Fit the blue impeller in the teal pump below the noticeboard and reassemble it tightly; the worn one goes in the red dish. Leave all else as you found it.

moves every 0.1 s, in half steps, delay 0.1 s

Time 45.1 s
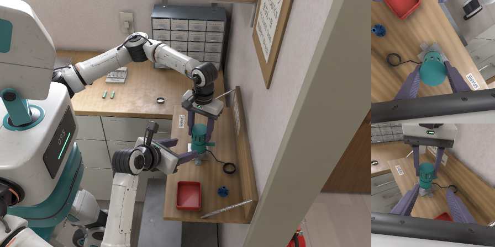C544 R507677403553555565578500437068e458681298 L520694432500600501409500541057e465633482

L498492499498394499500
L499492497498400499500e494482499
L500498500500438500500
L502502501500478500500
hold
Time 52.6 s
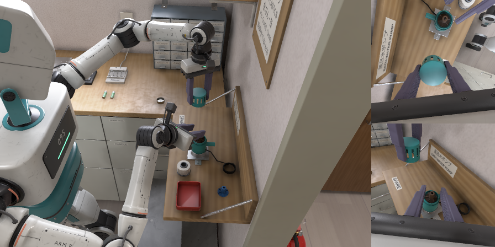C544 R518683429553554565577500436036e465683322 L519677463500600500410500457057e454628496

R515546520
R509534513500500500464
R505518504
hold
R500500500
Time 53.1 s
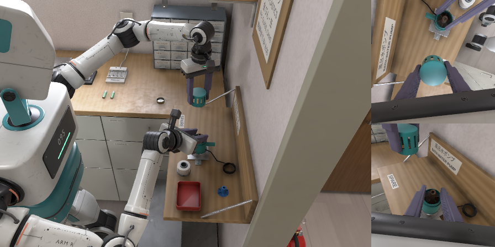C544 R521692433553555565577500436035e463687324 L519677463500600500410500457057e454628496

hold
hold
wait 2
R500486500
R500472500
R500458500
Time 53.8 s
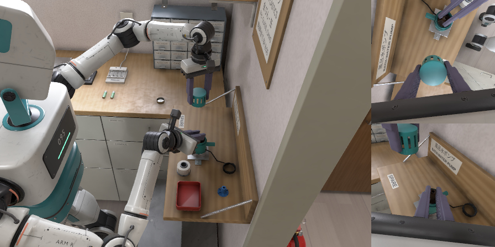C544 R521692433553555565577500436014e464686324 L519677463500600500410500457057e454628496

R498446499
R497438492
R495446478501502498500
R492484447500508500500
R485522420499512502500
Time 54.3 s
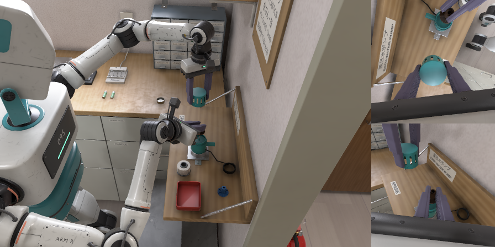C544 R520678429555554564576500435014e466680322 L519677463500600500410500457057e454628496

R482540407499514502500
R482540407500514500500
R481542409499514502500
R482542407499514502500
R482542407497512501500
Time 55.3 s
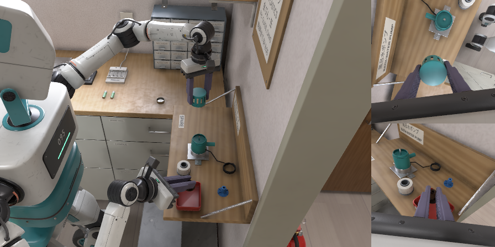C544 R511701384568554550559500419014e442696286 L519677463500600500410500457057e454628496

hold
hold
R500516500
R500532500
R500538500
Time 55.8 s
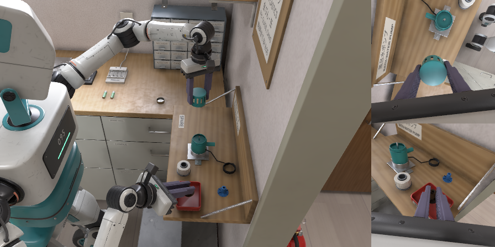C544 R511703383568554550559500419014e442696285 L519677463500600500410500457057e454628496

R500534500
R500522500
hold
hold
R498502499499500502518
hold
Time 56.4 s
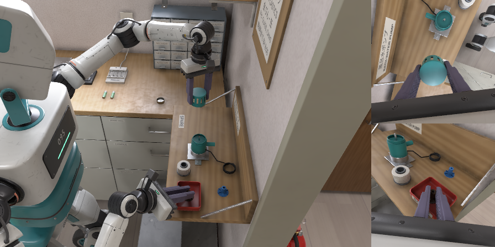C544 R511709384568554550559500419014e438699285 L519677463500600500410500457057e454628496

hold
R500502500
hold
hold
R501480498
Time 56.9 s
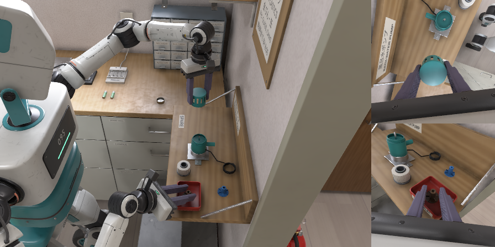C544 R511709383567555550559500419032e438699285 L519677463500600500410500457057e454628496

R504446495e523472498
R529442498500502500500e536468508
R572470507500504500503e542478529
R601494515500506500504e544486543
R610502516500506500500
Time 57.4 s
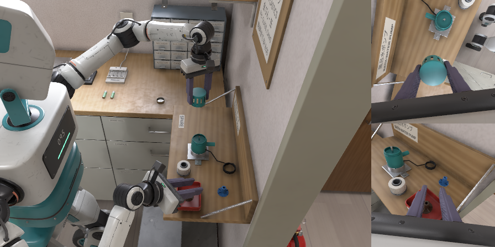C544 R519700384568555549558500419032e445694288 L519677463500600500410500457057e454628496

R583502511
R539500505501502498500
hold
hold
hold
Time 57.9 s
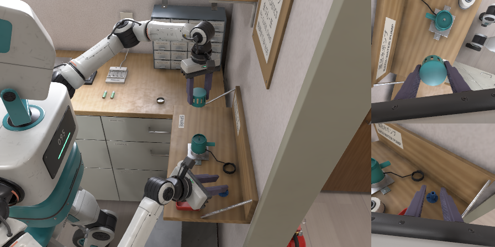C544 R536700386570555547556500417036e452692296 L519677463500600500410500457057e454628496

hold
hold
R515524505
R528546511
R524546514
R515534509498500499464
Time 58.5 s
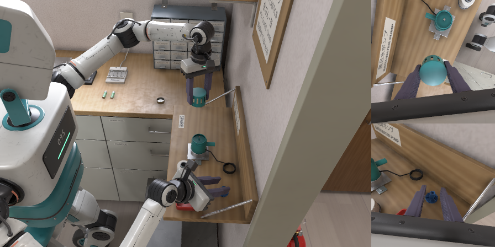C544 R539705387570555547555500417036e452693297 L519677463500600500410500457057e454628496

R506518505
hold
hold
hold
hold
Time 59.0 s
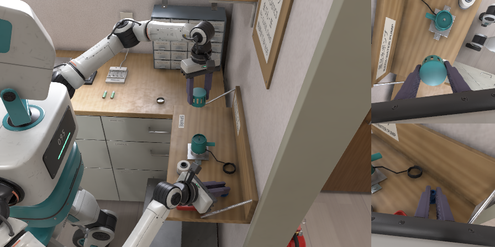C544 R541710389570555546555499417013e452695299 L519677463500600500410500457057e454628496

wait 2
R494470513502498501500
R486442529502496501500
R477442553500490500500
R470454572498486499500
R465460579500484500500
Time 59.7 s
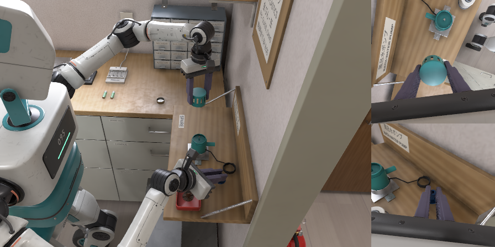C544 R537700397567555550560500420013e455692302 L519677463500600500410500457057e454628496

R464460580500484500500
R464460580500484500500
R465460579500484500500
R465460579500484500500
R466464577500486500500
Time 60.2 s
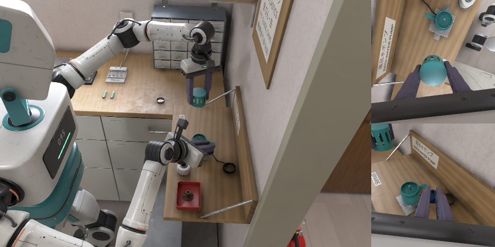C544 R528688419559555559571500430013e462686315 L519677463500600500410500457057e454628496

R470482568502488501500
R475500552502490501500
R486504529501494498500
hold
hold
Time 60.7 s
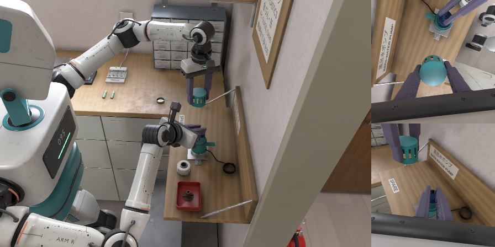C544 R521686433554554565577500436013e465683326 L519677463500600500410500457057e454628496

hold
R500500500
R500502500
R500512500
R500522500
R500528500499500502500
R500528500
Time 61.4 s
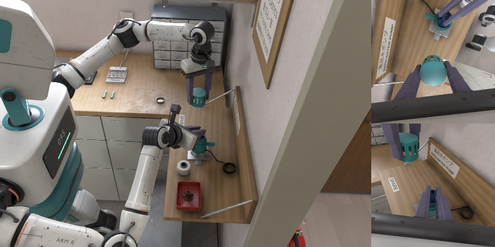C544 R521688433554554565577500436013e464685325 L519677463500600500410500457057e454628496

R498538499496500503500
R499546497495500506500
R499554497491500509500
R499556497491500509500
R499546497
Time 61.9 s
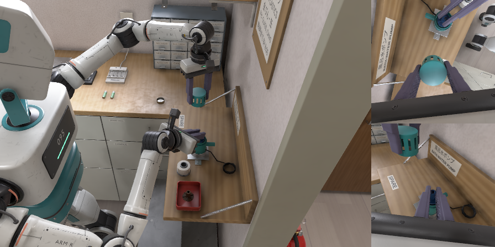C544 R521693433554554565577499436013e463687325 L518677463500600500410500457057e454628496

R499538497
R498520499496500505500
R500500500498500504500
R500496500
hold
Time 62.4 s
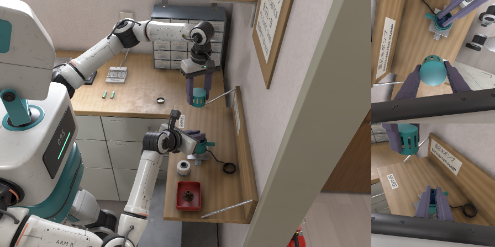C544 R521693433553555565577500436013e463687325 L519677463500600500410500457057e454628496

hold
hold
R500494500500500500523
hold
hold
hold
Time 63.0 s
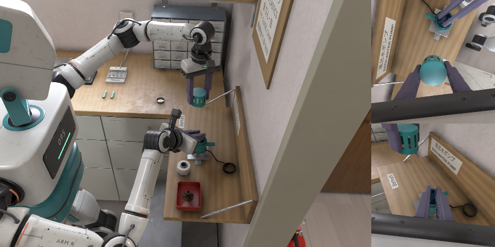C544 R521692433553555564577500436014e464686325 L519677463500600500410500457057e454628496

hold
hold
R499500497
R492472489
R484448477500498500511
R472478456500490500500
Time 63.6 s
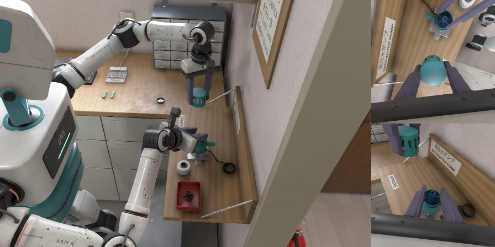C544 R521689432553555564577500436036e464685324 L519677463500600500410500457057e454628496

R462526436500482500522
R458548425500478500500
R454552423500478500532
R454552425500478500500
R457548431499480502500
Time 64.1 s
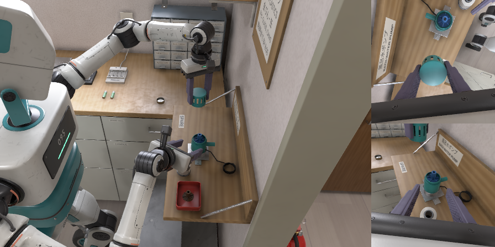C544 R509695413542555573587500450068e454691299 L519677463500600500410500457057e454628496

R474530457499488502500
hold
R499502502500498500500
hold
hold
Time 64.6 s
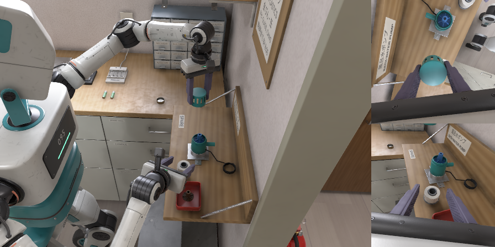C544 R505700406536555576590500457068e450693293 L519677463500600500410500457057e454628496

R506524512
R511546523
R511548523
R507536514500500500473
R503518508
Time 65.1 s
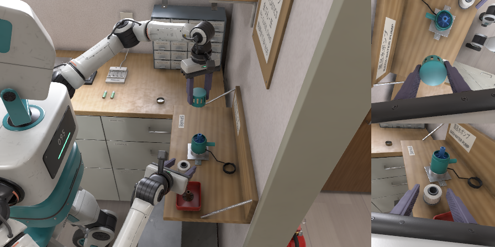C544 R506707409535555576591500458068e449696296 L519677463500600500410500457057e454628496

R501506503
hold
hold
hold
hold
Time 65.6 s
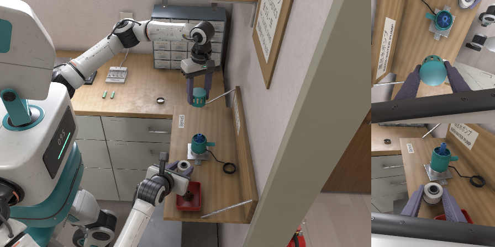C544 R507710410535555576591500458045e449697297 L519677463500600500410500457057e454628496

R500500500500502500495
hold
hold
R500462500
R499426502
R503410508e537450511
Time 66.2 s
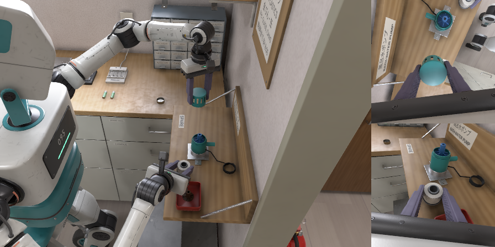C544 R507704410536555576590500457044e452694297 L519677463500600500410500457057e454628496

R511414519
R526428539500510500500
R537444557500520500500
R544456567500524500500
R545470570501524498500
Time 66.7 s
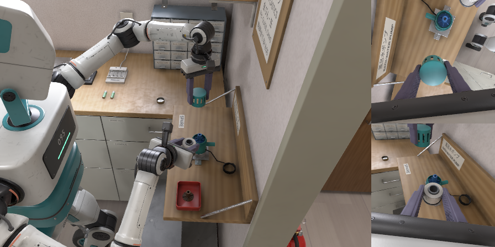C544 R512686418541555572587500450044e461684307 L519677463500600500410500457057e454628496

R540490561501522498500
R532508548501516498500
R518508526503510499500
R506504507
R501502498500500500500
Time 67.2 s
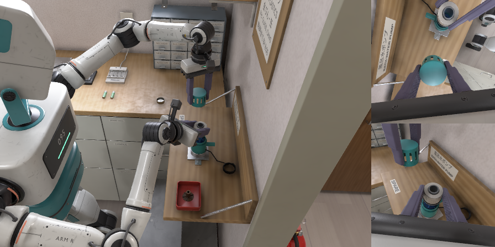C544 R521683433553555565577500437044e466680325 L519677463500600500410500457057e454628496

hold
hold
R500512500
R497522501
R497528501
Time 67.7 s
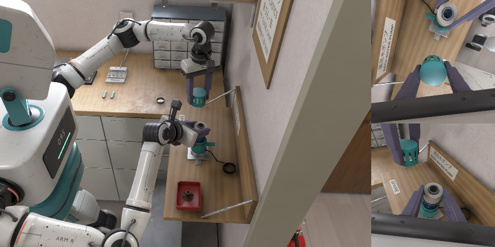C544 R521684433553555565577500436044e466680325 L519677463500600500410500457057e454628496

R500528500
R500528500
R500526500
R499516502
hold
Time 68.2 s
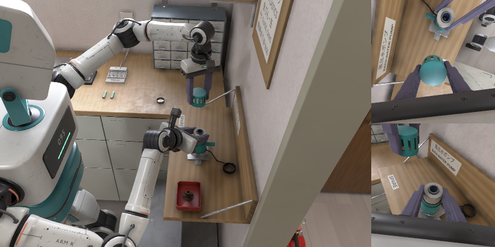C544 R521692433553555565577500437044e464685324 L519677463500600500410500457057e454628496

hold
R500500500500500500500
hold
hold
hold
R500500500500500500524
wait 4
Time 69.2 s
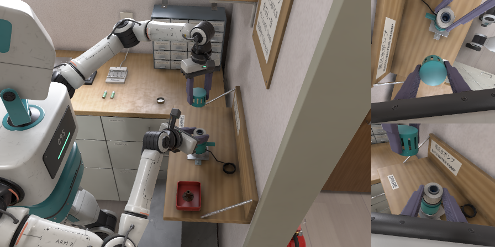C544 R521692433553554565577500437055e464685323 L519677463500600500410500457057e454628496

hold
L501500498
R486488482 L500500471500504500500
R468474460499500502500 L502500435500508500500
R460466444 L501498414500512500500
R461464437 L502498412500512500500
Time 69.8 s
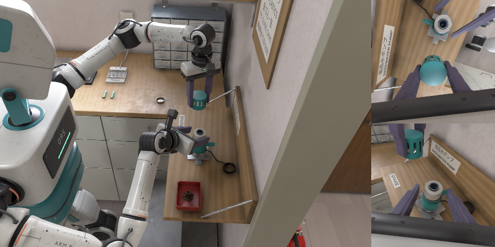C544 R517688427553555565577500436068e463684317 L519677453500600500408500461057e458627491

R464464432 L503500415500510500500
R465466424 L504502416498510499500
R465466419 L502516435498508499500
R467466420 L501532461500506500500
R469466421 L499528484
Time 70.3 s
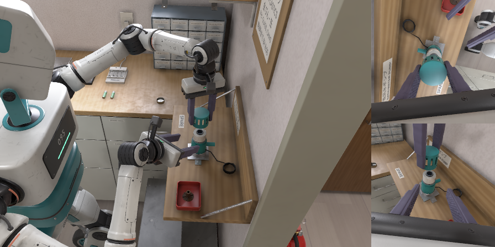C544 R508679409553554565577500436068e460682303 L520678434500600500405500469057e463626481

R468468423 L500510496
R476478447 L500500500
R492492481
hold
R502500501
